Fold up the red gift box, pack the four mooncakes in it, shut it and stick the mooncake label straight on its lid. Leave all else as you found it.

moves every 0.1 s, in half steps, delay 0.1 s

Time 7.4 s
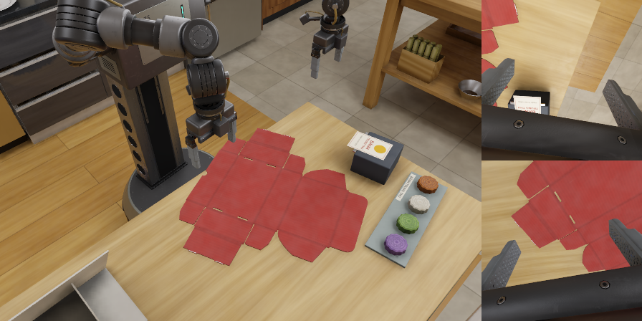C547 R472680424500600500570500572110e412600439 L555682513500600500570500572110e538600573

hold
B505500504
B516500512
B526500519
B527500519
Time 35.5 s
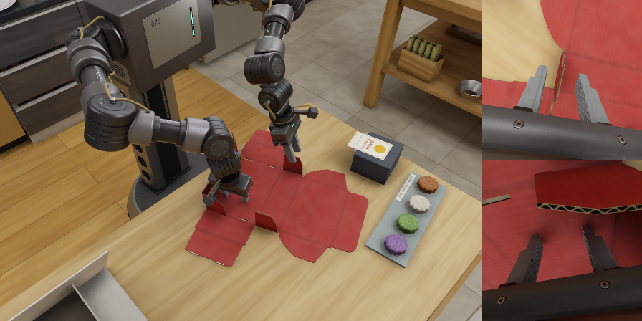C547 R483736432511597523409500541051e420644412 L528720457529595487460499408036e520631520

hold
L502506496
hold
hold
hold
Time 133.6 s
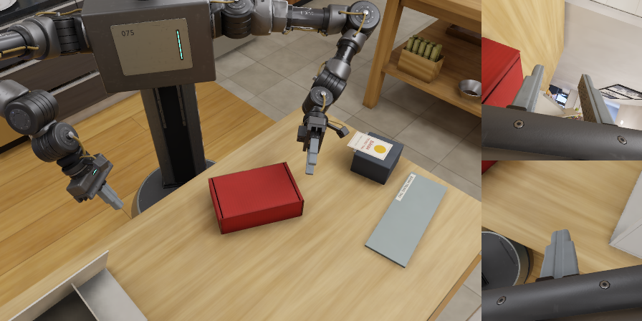C547 R413701399545588485480494402000e329618437 L534700426482523405501403476044e581658539

B500500515
B500500531
R504498500 L504500504 B500500546
R506498501 B500500558
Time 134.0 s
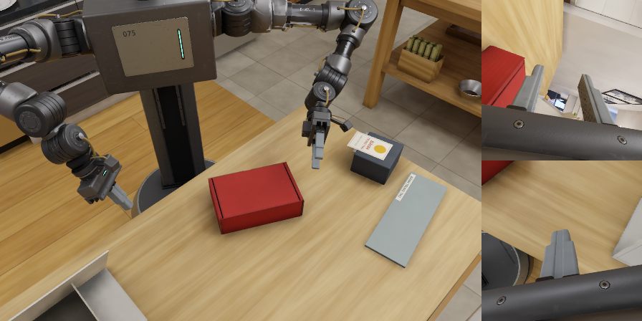C547 R422701399546588488486494401000e334618433 L541700433488524404503403476044e582658546

B500500566
L500500502 B500500572
R500500500 B500500571
B500500567
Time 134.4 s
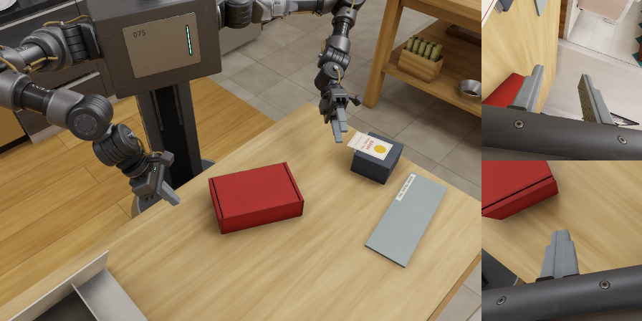C547 R452701403547588497506494400000e358618419 L562700460507524403507403477044e579658577

B500500559
B500500547
L498498498 B500500534
R496500498 B500500518
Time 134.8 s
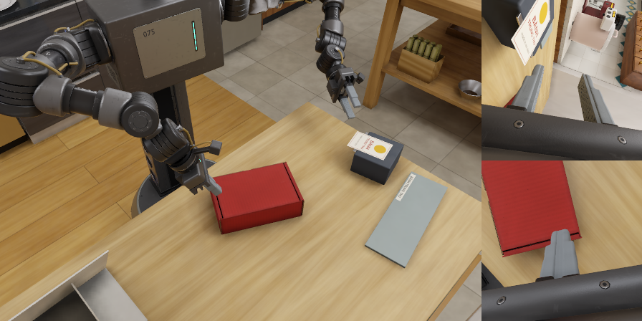C547 R477701411547588505523494403000e385618410 L575700486523523406511403479044e570658608

R496500498 L498498496
R496500496
L498500496
hold
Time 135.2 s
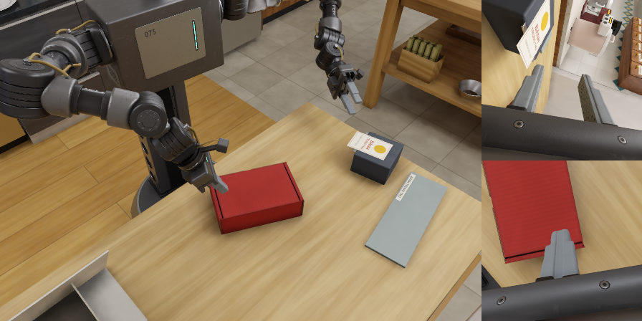C547 R477701411547588506523494403000e386618409 L575700486524523406511403479044e570658609

hold
hold
hold
L494508499500500500491
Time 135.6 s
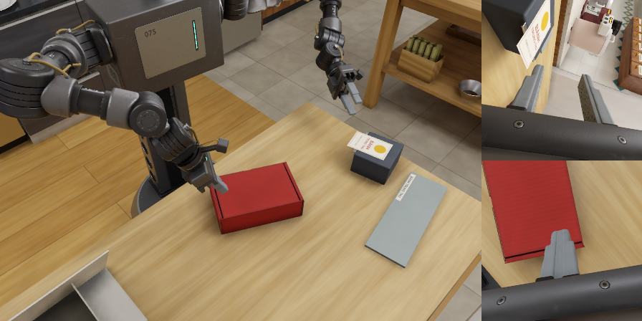C547 R477701411547588506523494403000e386618409 L575700486524523406511403479044e570658609

L490520497
L492544497
L496564498
L498566500
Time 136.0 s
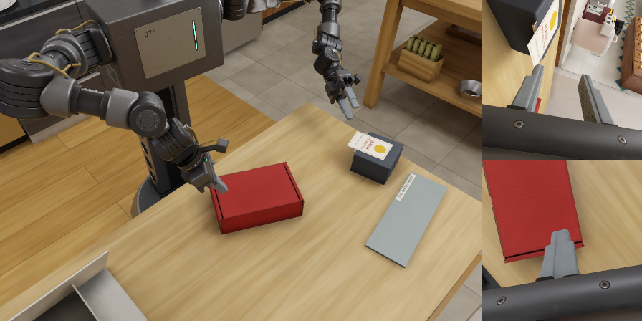C547 R477701411547588506523494403000e386618409 L574706486524524406512403479044e571660607

L498554500
L500532500
hold
hold
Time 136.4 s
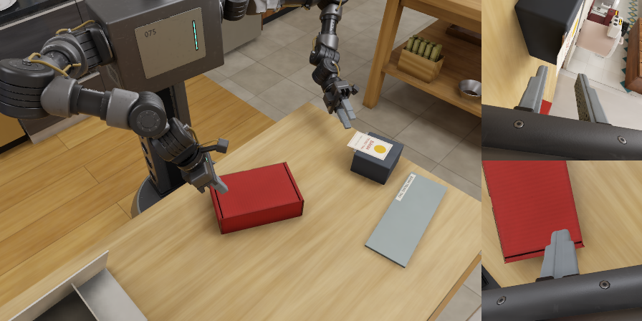C547 R477701411547588506523494403000e386618409 L574715486524523406511403479035e572665602

hold
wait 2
L502504486
L507506471502502500500
L510510459
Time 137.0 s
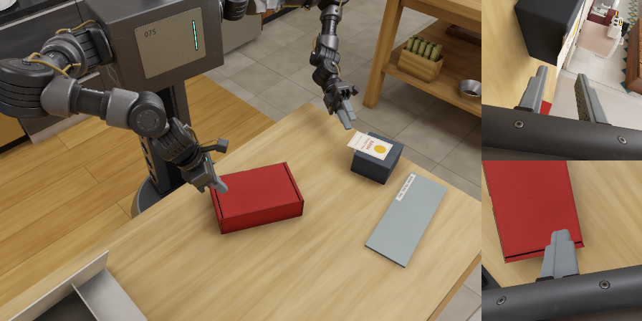C547 R477701411547588506523494403000e386618409 L574715484524523406511403479035e572665601

L511510457
L510512459
L510508465
L506506477
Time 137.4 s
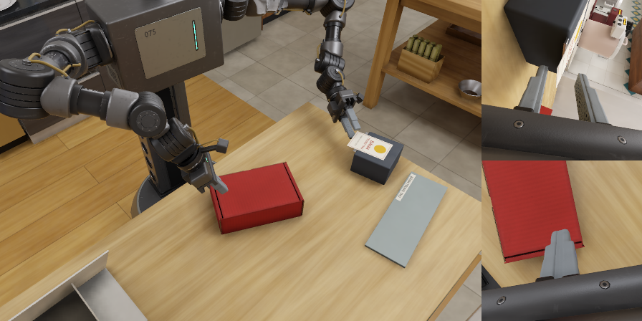C547 R477701411547588506523494403000e386618409 L576717476523524406511403478035e574667594

hold
hold
hold
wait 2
R492500503500502500500 L500498500500500500465
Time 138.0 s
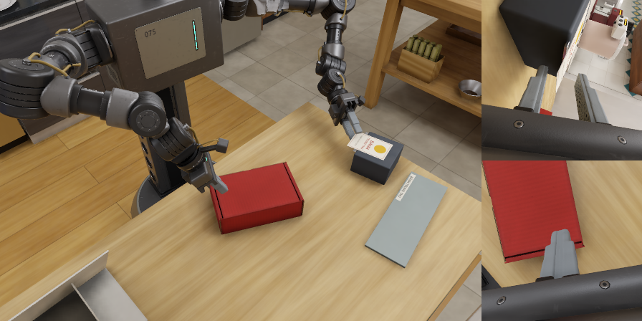C547 R477701411547588506523494403000e386618409 L577718474523524406511403478035e575668591

R484498504500504500500 L502496498500500502500
R486498503500504500500 L505488493505502508500
L509474487510504515500e506462499
L514456484513502525500e506448503
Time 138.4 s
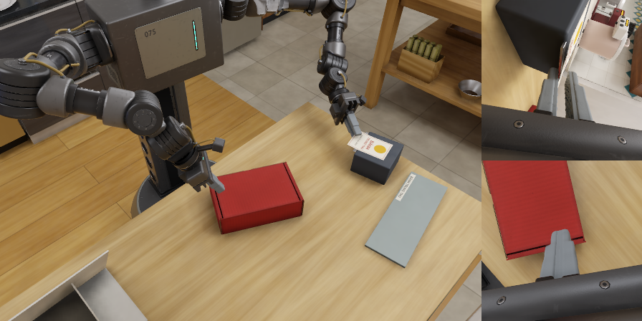C547 R475701411547588505521494402000e384618409 L577716473521528406516405475001e575665592

L516440482513500527500e504448504
L502442480508502521500e502464504
L480446480501506510500
L438468470496514502500
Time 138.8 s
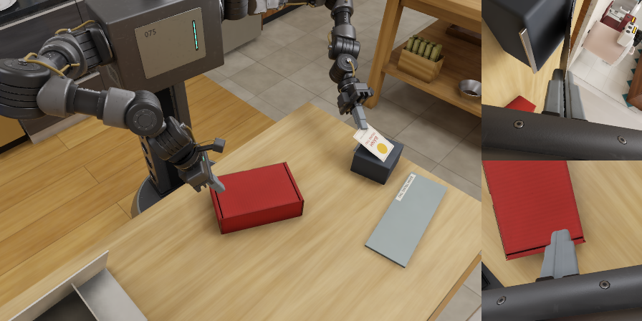C547 R475701411547588505521494402000e384617409 L579706470516535408528409470000e576658593

L401486458492522497500
L374504449491528495500
L367506446489530495500
L363504446489530495500e506530425
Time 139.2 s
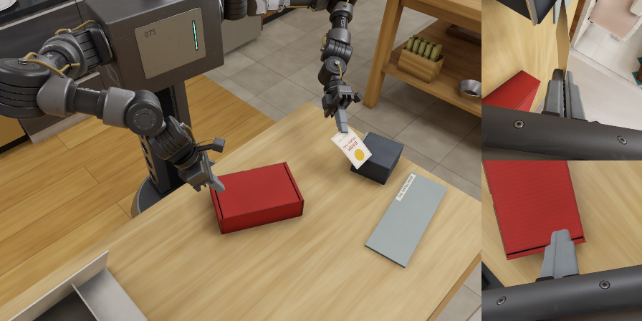C547 R475701411547588505521494402000e384618409 L559704462502531405522407470000e577660586

L364504448489530495500e503528415
L366506450489530495500e499530412
L366506448489530495500e494534408
L364506448489530495500e488538403
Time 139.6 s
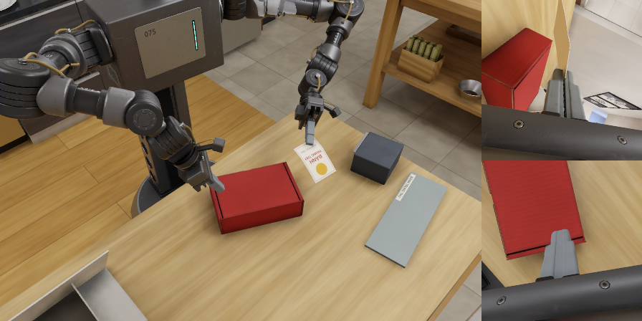C547 R475701411547588505521494402000e384618409 L533705452484524404513404473000e577665570

L364504448489530495500e481538399
L366504448489530495500e475536398
L372504449489530495500e469532401
L391504457492524497500e469528415
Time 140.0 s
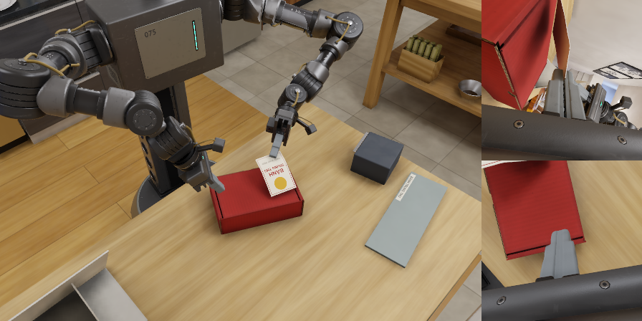C547 R475701411547588505521494402000e384618409 L507706441466519408505402478000e574673551

L418504471494518497500e475516436
L454502485496510498500e486508465
Le495502487
hold
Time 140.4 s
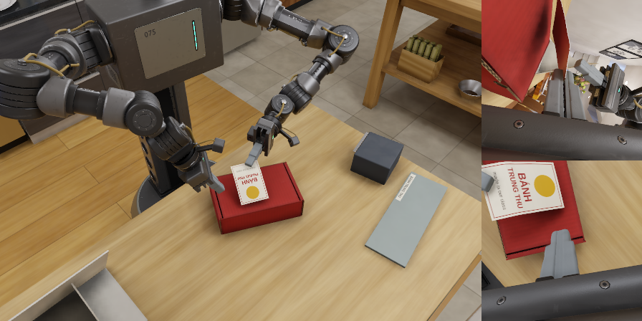C547 R475701411547588505521494402000e384618409 L492707436456516412501402482000e569677537

hold
hold
hold
L494506501
R504502502 L488516501
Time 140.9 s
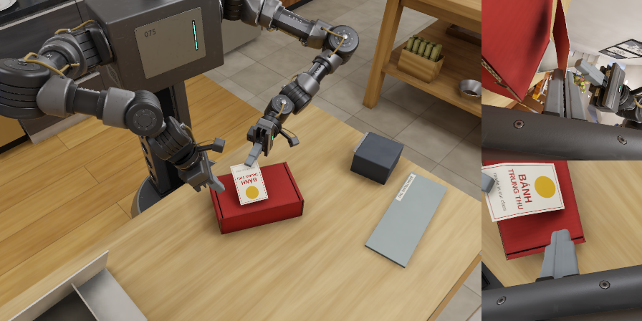C547 R475701411547588505521494402000e384618409 L492707436456516412501402482000e569677537

R525510507 L490526501
R550522513 L496534500
R577540520 L500534500
R587554523 L502532500
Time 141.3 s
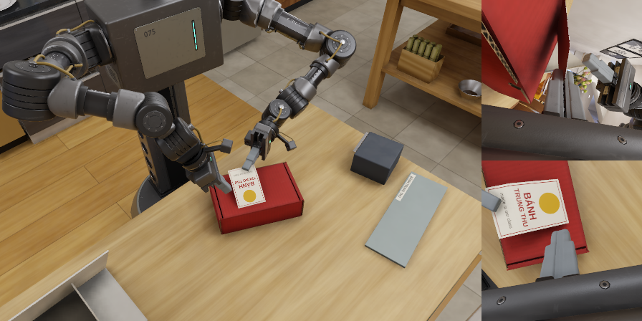C547 R484705413547588505521494402000e393620409 L491713436456516412501402482000e567682537

R564564517 L500520500
R531566509
R506552501
R498532500
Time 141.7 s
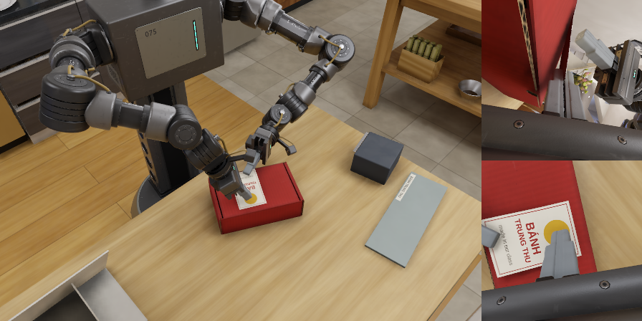C547 R492717416547588505522494403000e403629409 L491715436456516412501402482000e566684537

R498518500
R500514500
R500514500
hold
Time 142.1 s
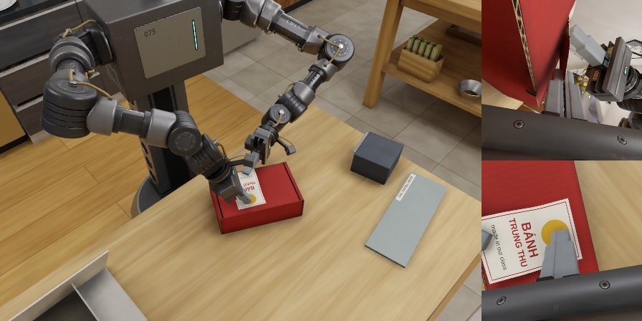C547 R492719415547588505521494402000e403630409 L491715436456516412501402482000e566684537

hold
L500500502500500500514
hold
hold
hold
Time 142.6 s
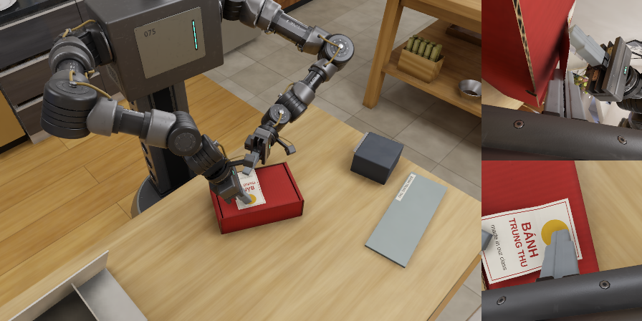C547 R492719416548588505521494403000e403631409 L491715436456516411501402482001e566684537

hold
hold
L502498498
L502494498
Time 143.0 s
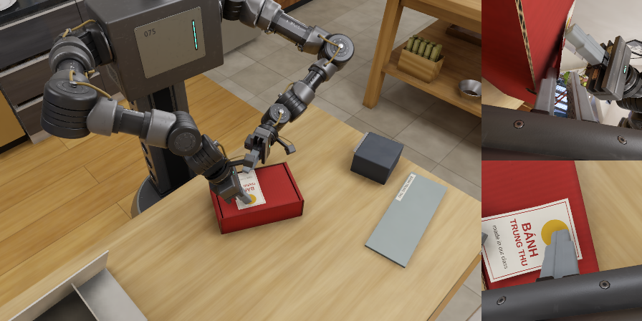C547 R492719416548588505521494402000e403631409 L490715436456516411501402482014e566684537

L503494510
L503498530
R499502508 L508488551
R494484521e501478506 L513464565
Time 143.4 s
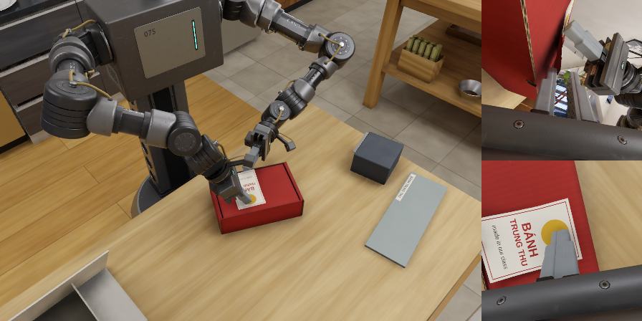C547 R492719416548588505521494402000e403631409 L491714440456516411501402482014e567683539

R490480539 L515442567
R487486550 L513434561e528452551
R487504544 L509448545
R492514523 L504474520
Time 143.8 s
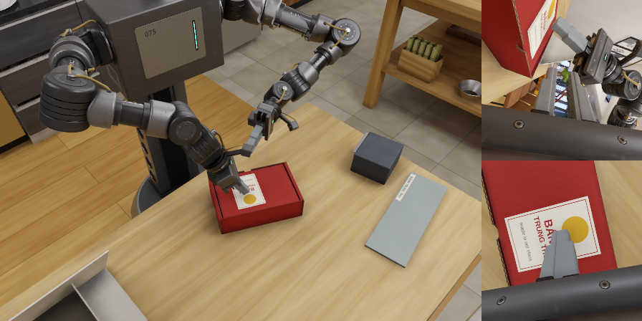C547 R491716423547588505521494403000e403627410 L494704452456516411501402482014e572678550

R499520506
R500520500
R500514500
hold
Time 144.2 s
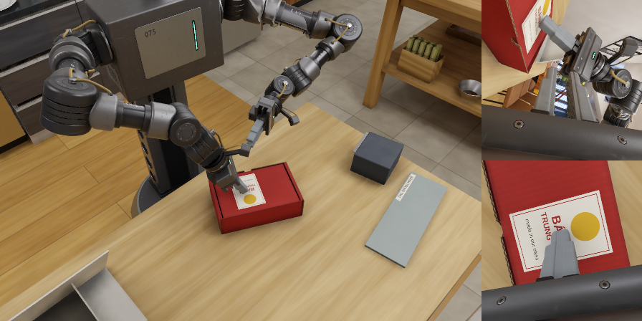C547 R490719425547588505521494402000e403629409 L494702454456516411501402482014e574675552

R497502508
R494484521 L502500498
R490478537
R487484548
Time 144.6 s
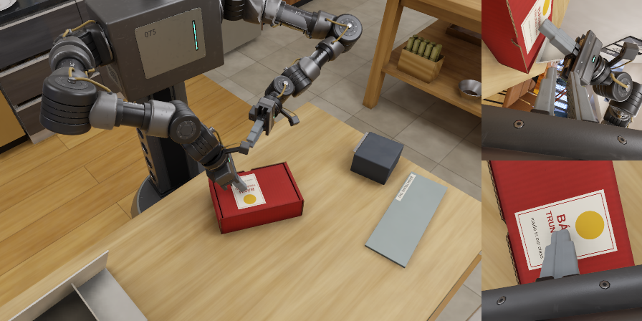C547 R489717428547588505521494402000e403627410 L494702453456516412501402482014e574675552

R487504544
R495516525
R499520508
R500520500
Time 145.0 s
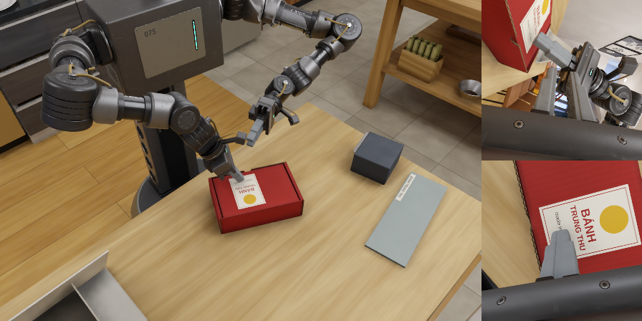C547 R488719434547588505521494402000e404628410 L494702454456516411501402482014e574675552

R500514500
hold
R500502500
R500490500
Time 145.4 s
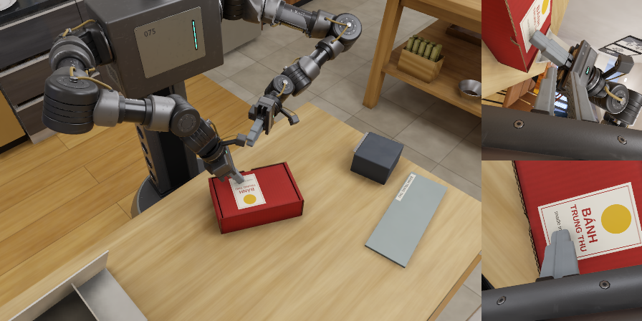C547 R488719434547588505521494402000e404629410 L494702454456516411501402482014e574675552

R500474500
R500462500e495466509
R498468500
R498484500
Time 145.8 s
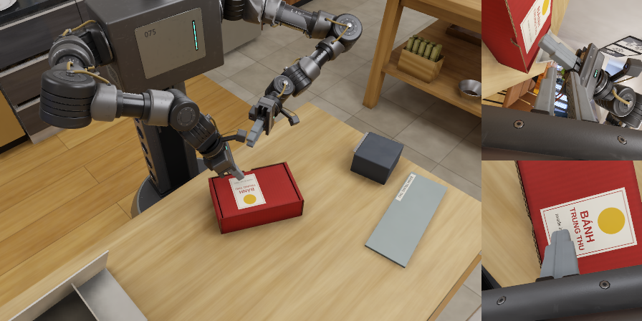C547 R488714434547588505521494402000e403624411 L494702454456516411501402482014e574675552

R500496500
hold
hold
hold
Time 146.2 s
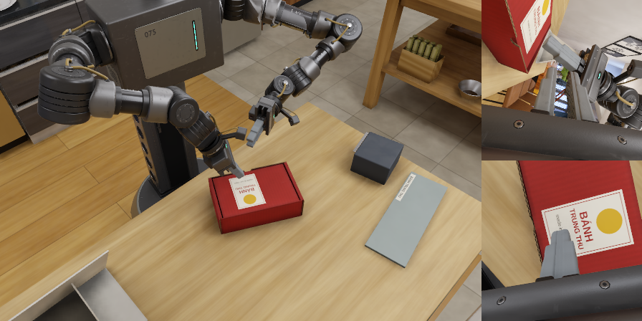C547 R488713434547588505521494402000e403623411 L494702454456516411501402482014e574675552

hold
R500500502
hold
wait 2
R482486500500500500540 L507488505500500500540
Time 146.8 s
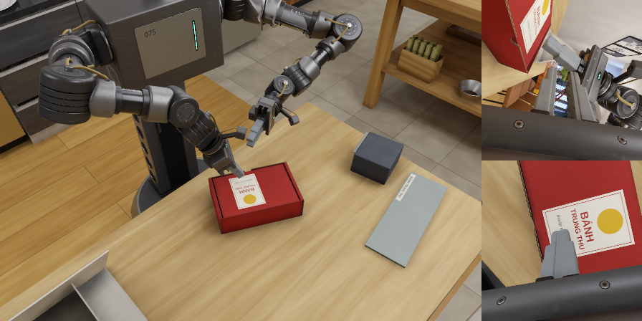C547 R488713434547588505521494402000e403623411 L494702454456516411501402482014e574675552

R462470498500500500540 L515474512500500500540
R433446495500500500540 L526456519500500500540
R415432495500500500540 L529448525500500500540
R407422494500500500540 L533444525500500500540
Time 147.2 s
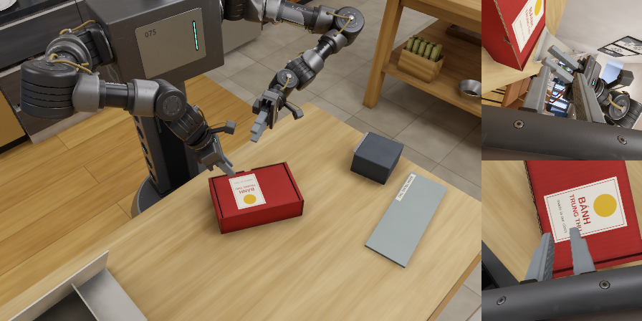C547 R477704433547588505521494402035e391617410 L499695457456516411501402482044e576668558

R407424494500500500540 L533446525500500500540
R423438494500500500540e407460514 L530452521500500500531e508450541
R443456496 L522462518
R470476497 L513480509
